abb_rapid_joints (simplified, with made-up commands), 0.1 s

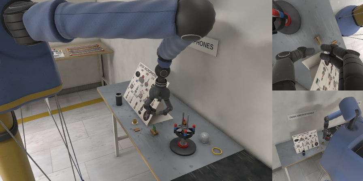R joints 99 55 -127 118 -59 -5 13, 595 -335 143, -4 8 -100, -71 69 9, 14, tips 0 -19 159, 15 17 159, -15 17 160. Torso joints 873. Base. Camera -54 -1106 797, 49 74 -45, 82 -57 -3
MoveAbsJ [99.2,55.2,-127.1,118.2,-58.6,-4.6,12.9], v10, fine, tool0;
g_MoveTo 13.8;
Set_thumb [0.0,-19.1,159.0];
Set_index [15.2,17.1,159.5];
Set_middle [-15.2,17.3,159.9];
Set_torso [872.7];
Set_base [0.0,0.0,0.0];

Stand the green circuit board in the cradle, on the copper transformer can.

MoveAbsJ [94.0,52.5,-123.7,116.1,-61.2,-5.8,-5.1], v300, fine, tool0;
g_MoveTo 13.4;
Set_thumb [0.0,-19.0,159.2];
Set_index [15.2,17.0,159.5];
Set_middle [-15.2,17.0,159.7];
Set_torso [868.8];
